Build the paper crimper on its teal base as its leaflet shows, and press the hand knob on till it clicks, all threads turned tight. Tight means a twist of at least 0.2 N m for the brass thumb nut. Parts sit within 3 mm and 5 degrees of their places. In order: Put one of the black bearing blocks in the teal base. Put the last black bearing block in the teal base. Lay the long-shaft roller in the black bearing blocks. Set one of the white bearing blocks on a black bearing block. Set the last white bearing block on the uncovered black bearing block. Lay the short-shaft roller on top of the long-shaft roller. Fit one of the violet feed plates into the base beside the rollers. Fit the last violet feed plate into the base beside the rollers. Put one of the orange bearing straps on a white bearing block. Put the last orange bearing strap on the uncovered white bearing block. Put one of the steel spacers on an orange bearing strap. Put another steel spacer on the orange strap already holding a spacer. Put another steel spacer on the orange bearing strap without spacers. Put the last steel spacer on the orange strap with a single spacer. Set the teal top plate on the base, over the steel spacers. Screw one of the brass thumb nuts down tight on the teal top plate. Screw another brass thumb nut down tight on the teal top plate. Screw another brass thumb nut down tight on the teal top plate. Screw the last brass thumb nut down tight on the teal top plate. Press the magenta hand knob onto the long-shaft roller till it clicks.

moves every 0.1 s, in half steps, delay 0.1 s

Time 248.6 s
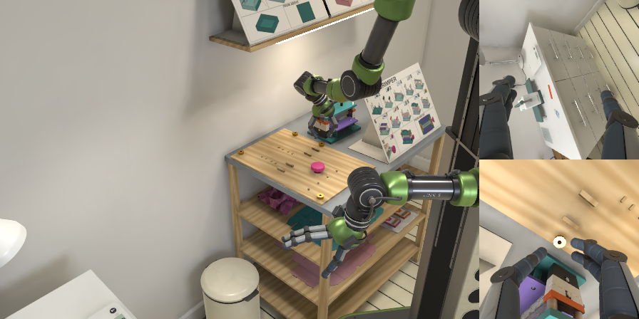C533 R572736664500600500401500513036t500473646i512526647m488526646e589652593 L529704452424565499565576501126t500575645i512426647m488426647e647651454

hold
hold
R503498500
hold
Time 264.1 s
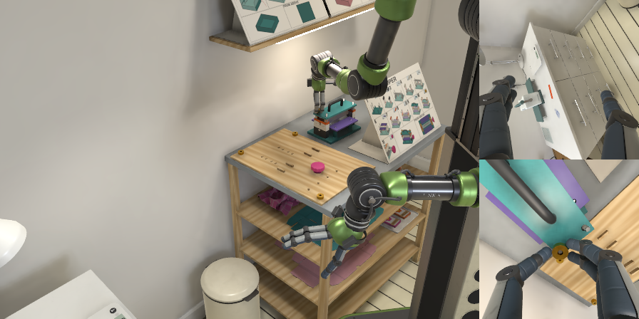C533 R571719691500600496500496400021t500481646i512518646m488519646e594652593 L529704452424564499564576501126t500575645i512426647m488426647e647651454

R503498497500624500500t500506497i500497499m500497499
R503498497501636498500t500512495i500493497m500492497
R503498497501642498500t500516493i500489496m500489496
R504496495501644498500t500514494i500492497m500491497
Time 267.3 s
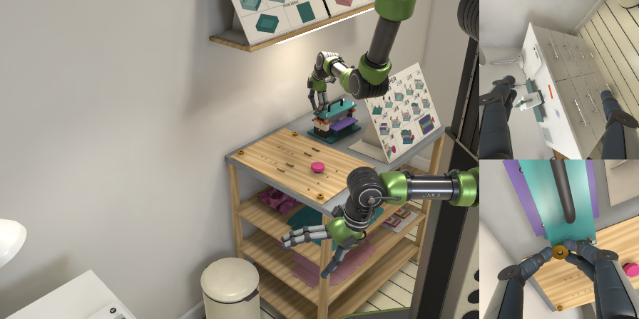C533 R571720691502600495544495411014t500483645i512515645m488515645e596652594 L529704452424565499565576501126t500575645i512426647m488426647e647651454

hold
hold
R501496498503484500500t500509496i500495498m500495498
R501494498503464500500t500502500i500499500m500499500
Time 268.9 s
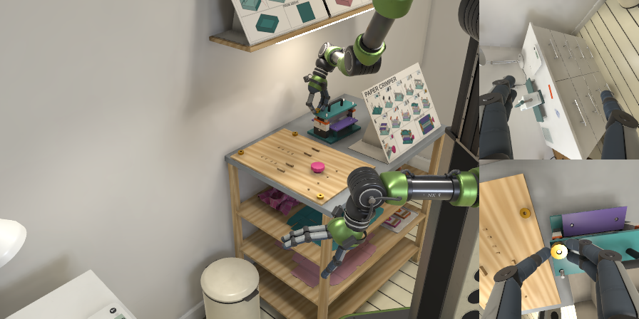C533 R571720690504600504580495560022t500479644i512519646m488519646e594639618 L529704452424564499564576501126t500575645i512426647m488426647e647651454

R501496496498370499500
R504494495498376499500
R504496495498378499500t500499501m500501501
R504496498498380499500i500501501m500502501
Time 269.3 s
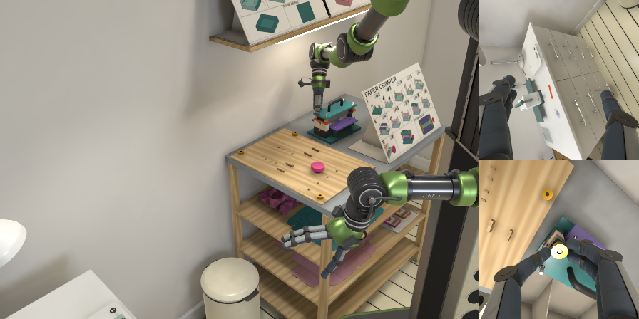C533 R571720690500600505507495600023t500479644i512519646m488519646e589632626 L529704452424564499564576501126t500575645i512426647m488426647e647651454

R503498497498380499500i500502501
R501496498500378500500t500499500
R501498498500374500500
R504498498501368498500
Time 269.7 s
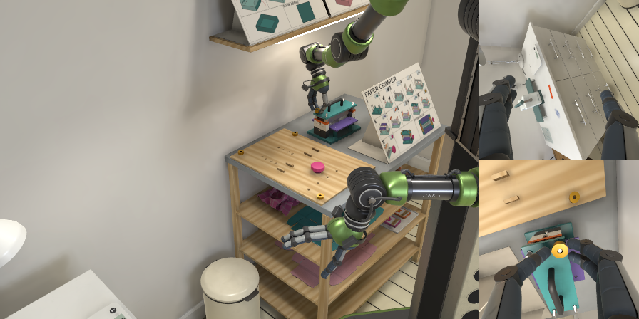C533 R571719690497600504441495581026t500478645i512521647m488521647e585632625 L529704452424564499564576501126t500575645i512426647m488426647e647651454

R503498500501364498500
R504496498500364497500
R501496498501362498500
R501498498501362498500
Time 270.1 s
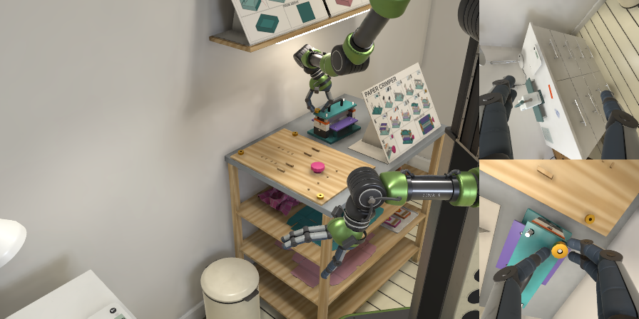C533 R571719691495600501402494517026t500478645i512521647m488521647e585640615 L529704452424565499565576501126t500575645i512426647m488426647e647651454

R501498498501362498500
R501498498503362500500
R501498498503362500500
R500500500503364500500
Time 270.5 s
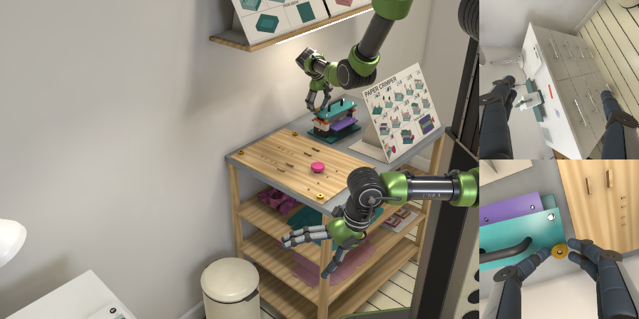C533 R571719691496600497414495449026t500478645i512521647m488521647e588648602 L529704452424565499565576501126t500575645i512426647m488426647e647651454

R500500500503366500500
R502500501504372501500
R502498501504406501500
hold
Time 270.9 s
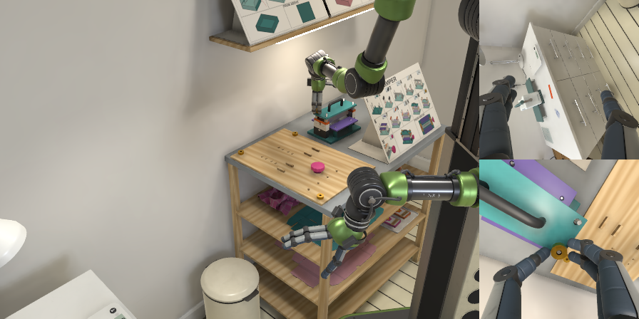C533 R571720691500600494484495401026t500478645i512521647m488521647e593651594 L529704452424565499564576501126t500575645i512426647m488426647e647651453

R500498500503480503500
hold
hold
hold
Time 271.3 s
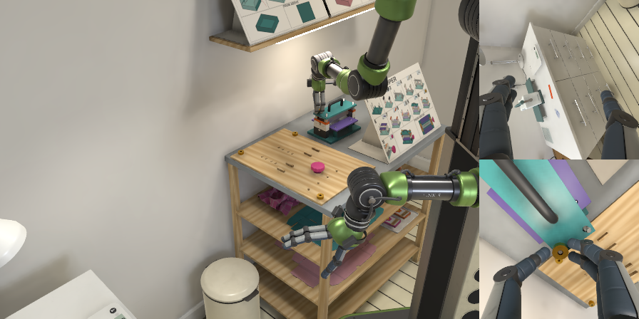C533 R571720691501600497507496400026t500478645i512521647m488521647e594652593 L529704452424564499564576501126t500575645i512426647m488426647e647651454

R501498498500516500500t500504500i500495500m500495500
R503498497500536500500
R503498497499570502500t500504500i500495500m500495500
R503498497499602502500t500501500i500499500m500499500
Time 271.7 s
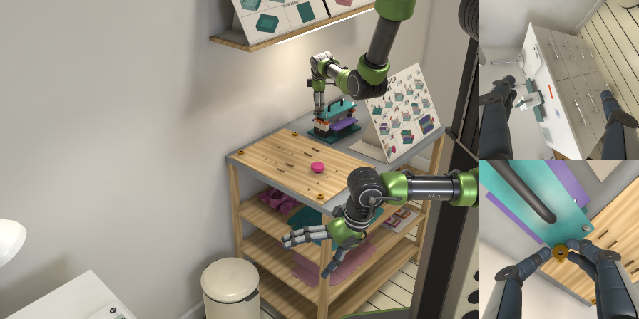C533 R571720691500600496499496400021t500480645i512518647m488518647e594652593 L529704452424564499564576501126t500575645i512426647m488426647e647651454

R503498497500624500500t500505498i500496498m500495498
R504498498501636498500t500511496i500492497m500492497
R504496498501642498500t500515494i500490496m500489496
R504496498501644498500m500491496
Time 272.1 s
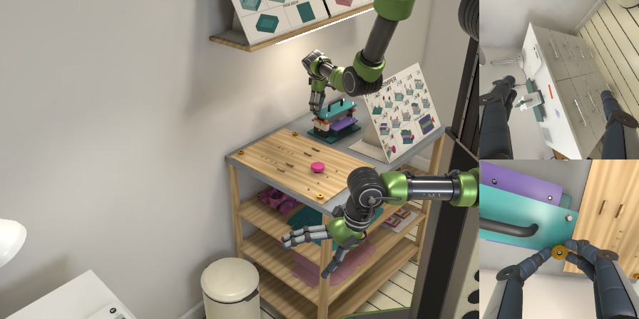C533 R571720691496600496440495420017t500481645i512515646m488515646e590650598 L529704452424564499564576501126t500575645i512426647m488426647e647651454

R503496497500644497500t500514494i500489496m500489496
R503494497498642499500
R503494497498642499500t500513495
R501494496498642499500
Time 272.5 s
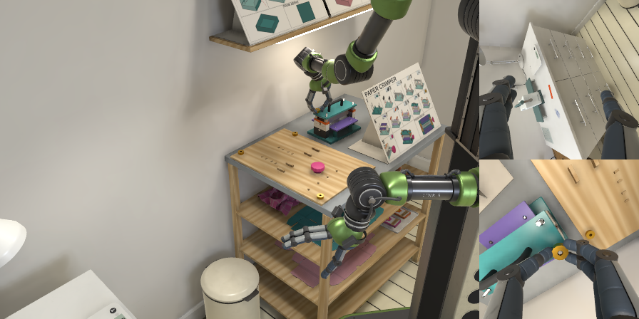C533 R571720691495600500401495491015t500483644i512515646m488515646e586643610 L529704452424564499564576501126t500575645i512426647m488426647e647651454

R500494497498636499500
R500494497498630499500
R500494497499622502500
R501494498499614502500
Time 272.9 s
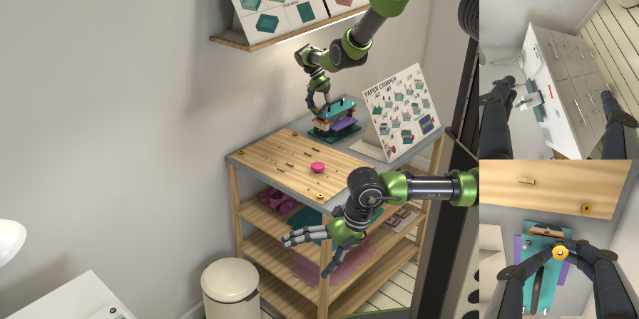C533 R571720690497600504423495564015t500483644i512515646m488515646e584634622 L529704452424564499564576501126t500575645i512426647m488426647e647651454

R501494498499610502500
R500494497499606502500
R500494497500608503500
R501494498500612503500
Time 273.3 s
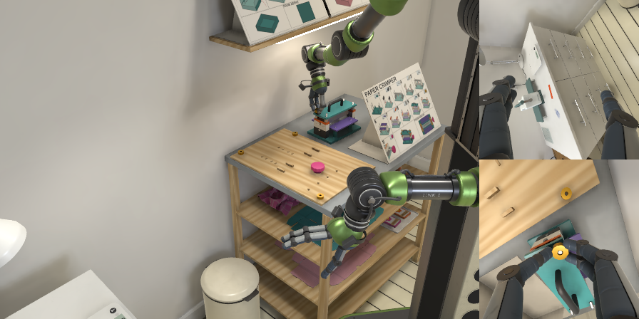C533 R571720690500600504478496597015t500483644i512515646m488515646e587630627 L529704452424565499565576501126t500575645i512426647m488426647e647651454

R501494498500620503500
R501496498500630503500
R500496500502636501500
R500496500502640501500
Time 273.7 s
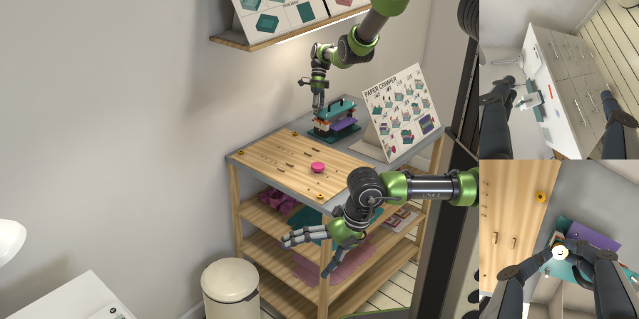C533 R571720690502600504535495594015t500483644i512515646m488515646e592635623 L529704452424565499565576501126t500575645i512426647m488426647e647651454

R500496500503642503500
R500496500502644504500
R502496501503646503500
R503496500503646503500
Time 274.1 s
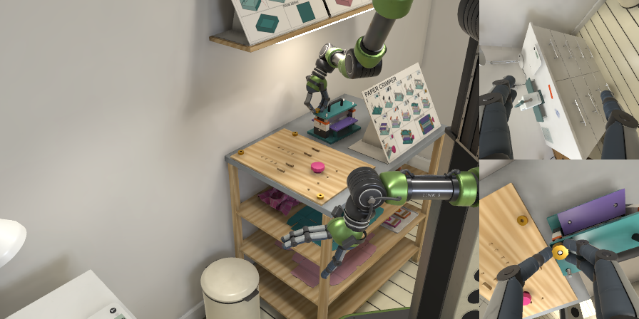C533 R570720691506600501591494541015t500483644i512515646m488515646e596643612 L529704452424565499565576501126t500575645i512426647m488426647e647651454

R503496500503644503500
R503496500504644501500
R503496500504640501500
R503496500504634501500
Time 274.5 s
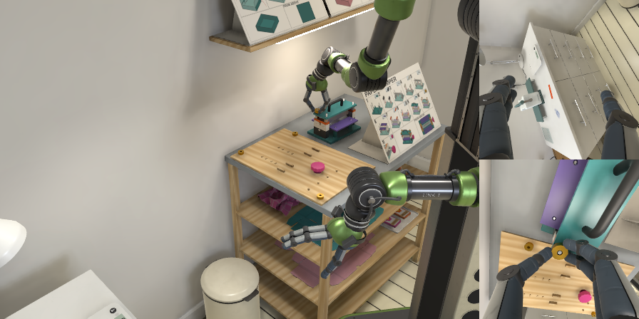C533 R571720691505600496587494450015t500483644i512514646m488514646e597650600 L529704452424565499565576501126t500575645i512426647m488426647e647651454

R502494501507602501500
R502494501507560501500
hold
hold
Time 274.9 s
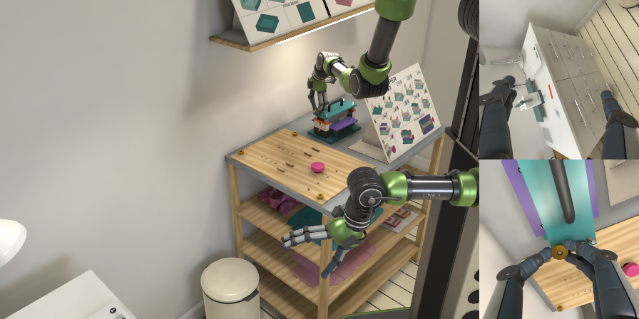C533 R571720691502600495544494410014t500482644i512514646m488514646e596652594 L529704452424565499564576501126t500575645i512426647m488426647e647651454

hold
hold
R500494500500484500500t500509497i500494498m500493498
R501492498500464500500t500502499i500498499m500498499
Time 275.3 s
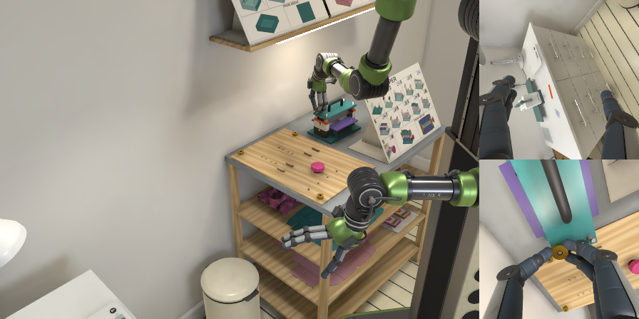C533 R571720691502600496538496408014t500483644i512514646m488514646e596652593 L529704452424564499564576501126t500575645i512426647m488426647e647651454

R500492497500430500500t500499500i500501500m500501500
R500492497500398500500t500497500i500502500m500502500
R500494497500376500500t500497500i500502500m500503500
R500498497500364503500
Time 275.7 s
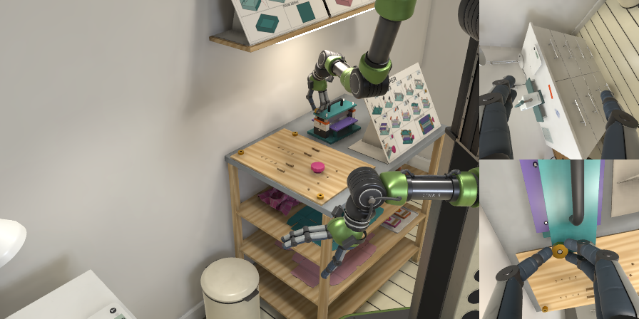C533 R571719691504600497566495425018t500481645i512516646m488516646e596651595 L529704452424564499564576501126t500575645i512426647m488426647e647651454

R500498497500358503500
R500498497500356503500
R501496496499356502500i500503500m500502500
R501496496499356502500m500503500
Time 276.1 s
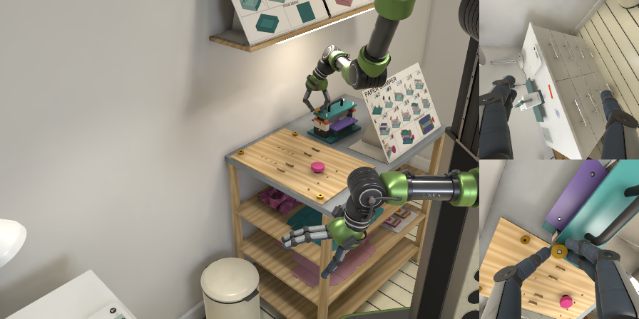C533 R571719691505600501600495495022t500479645i512518646m488518646e597647605 L529704452424564499564576501126t500575645i512426647m488426647e647651454

R501496493497358500500t500499501i500503500
R501498493497358500500
R502498494497360500500
R502496494497362500500
